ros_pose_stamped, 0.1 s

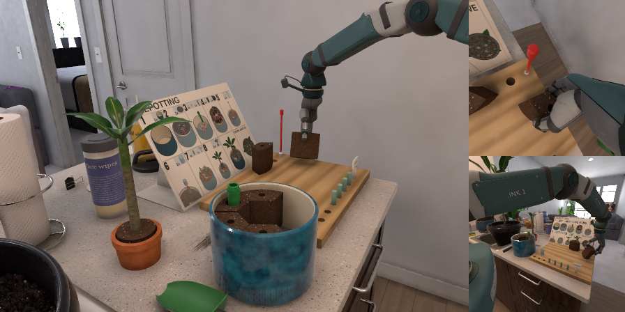R 704 66 1012, -42 43 -80, 56 -57 -60, 44, tips 15 18 124, 24 77 125, 7 78 125. Base. Camera -84 759 1358, 82 -45 -36, -49 -87 -3
pose: {position: {x: 0.7044, y: 0.0655, z: 1.0117}, orientation: {x: -0.878, y: -0.358, z: 0.121, w: 0.294}}
gripper: {position: 0.0444}
thumb: {thumb_x: 0.0146, thumb_y: 0.0178, thumb_z: 0.1240}
index: {index_x: 0.0240, index_y: 0.0770, index_z: 0.1250}
middle: {middle_x: 0.0068, middle_y: 0.0776, middle_z: 0.1249}
base: {forward: 0.0000, left: 0.0000, turn_left: 0.000}

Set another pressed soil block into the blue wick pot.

pose: {position: {x: 0.7029, y: 0.0694, z: 1.0147}, orientation: {x: -0.876, y: -0.364, z: 0.123, w: 0.293}}
gripper: {position: 0.0295}
thumb: {thumb_x: 0.0152, thumb_y: 0.0290, thumb_z: 0.1222}
index: {index_x: 0.0235, index_y: 0.0711, index_z: 0.1241}
middle: {middle_x: 0.0064, middle_y: 0.0718, middle_z: 0.1237}
